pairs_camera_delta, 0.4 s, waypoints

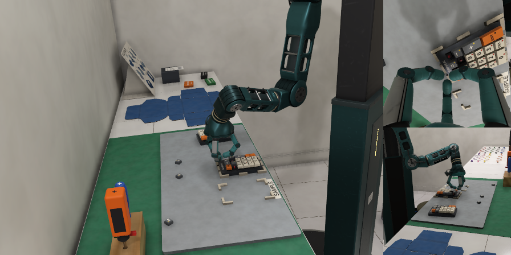R 101 106 1278, 10 91 39, 61 25 -75, 11, tips 0 -15 136, 12 7 135, -11 6 135. Base. Camera 663, -9 -91 -39

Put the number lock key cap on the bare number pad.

position x=-150 y=+28 z=-18 rotation rx=-0.5 ry=-5.4 rz=-1.9 grip=+14 thumb thumb_x=+0 thumb_y=-5 thumb_z=+1 index index_x=+6 index_y=+4 index_z=+1 middle middle_x=-7 middle_y=+4 middle_z=+2 | base forward=+0 left=+0 turn_left=+0.0
